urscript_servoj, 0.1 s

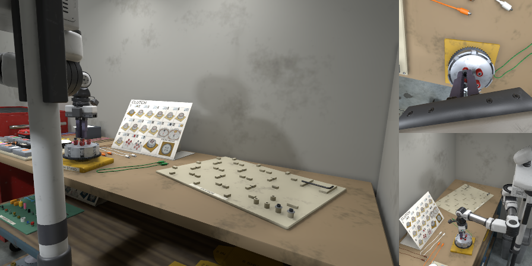R joints -102 94 91 120 87 87 139, 552 280 123, 0 0 -100, 39 -92 0, 9. Torso joints 678. Base. Camera -174 -592 299, 90 42 -14, 43 -90 4
servoj([-1.7787, 1.6428, 1.5926, 2.0969, 1.5151, 1.5196, 2.4241])
rq_move(235)
set_torso([0.678])
set_base([0.000, 0.000, 0.0000])

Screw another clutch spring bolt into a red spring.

servoj([-1.7778, 1.6362, 1.5824, 2.1021, 1.5199, 1.5242, 2.8446])
rq_move(200)
set_torso([0.676])
set_base([0.000, 0.000, -0.0001])
